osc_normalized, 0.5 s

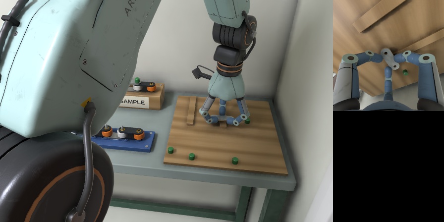R 456 -207 874, 4 1 -100, 50 -87 1, 28, tips 0 -23 132, 19 11 133, -19 11 133. Base. Camera -169 -153 1326, 81 13 -57, 15 -99 -1

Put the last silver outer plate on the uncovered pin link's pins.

[-0.196, 0.526, 0.240, 0.000, 0.000, 0.000, 0.81, 0.000, 0.000, 0.000, 0.000, 0.000, 0.000, 0.000, 0.000, 0.000, 0.000, 0.000, 0.000]
